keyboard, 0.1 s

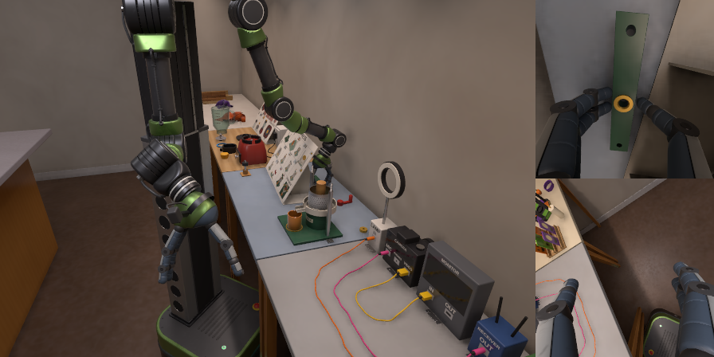R -131 436 500, 12 86 -50, -98 19 10, 126, tips 0 -75 146, 12 74 147, -12 74 147. L 260 724 1472, 3 100 1, -96 4 -27, 33, tips 0 25 146, 12 -25 147, -12 -25 147. Base. Camera 745, 0 43 90, 100 0 0

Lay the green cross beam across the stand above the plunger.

L> x19 thumb 0 -2 0
